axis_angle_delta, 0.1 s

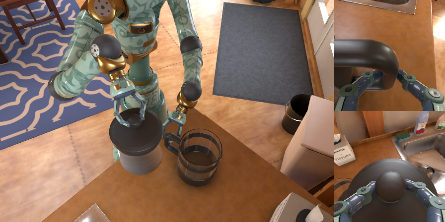R 439 -363 331, 78 -24 -58, -30 -96 0, 24, tips 0 -17 95, 0 18 96. L 419 -237 83, 18 -80 -57, -97 -22 0, 11, tips 0 12 96, 0 -10 97. Camera 742 -564 827, -43 43 -79, 70 71 1

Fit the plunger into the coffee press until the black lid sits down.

right position: 2.6 4.3 1.2; rotation: -0.06 -0.06 1.00 5.0; gripper: 0.9; thumb: 0.0 3.0 -1.9; index: 0.0 -4.1 -3.5
left position: 0.0 0.0 0.0; gripper: 0.0; thumb: 0.0 -0.4 -0.2; index: 0.0 0.6 -0.2
